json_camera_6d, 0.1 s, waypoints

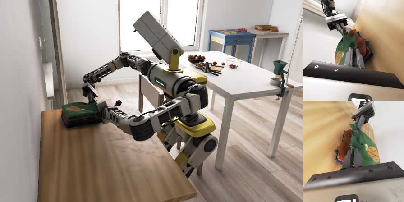R -363 5 1548, 25 70 -67, -39 -57 -73, 8. L -295 59 1428, -49 0 87, 33 92 19, 8. Base. Camera 710, 3 -91 -41
{"right": {"position": [-0.363, 0.005, 1.548], "rotation": [0.888, -0.442, -0.129, -0.387, -0.566, -0.728], "gripper": 0.008}, "left": {"position": [-0.295, 0.059, 1.428], "rotation": [0.808, -0.382, 0.448, 0.334, 0.924, 0.185], "gripper": 0.008}, "base": [0.000, 0.000, 0.000]}

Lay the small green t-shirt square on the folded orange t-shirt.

{"right": {"position": [-0.364, 0.005, 1.549], "rotation": [0.887, -0.440, -0.140, -0.394, -0.564, -0.726], "gripper": 0.007}, "left": {"position": [-0.293, 0.061, 1.424], "rotation": [0.807, -0.382, 0.451, 0.336, 0.924, 0.182], "gripper": 0.007}, "base": [0.000, 0.000, 0.000]}
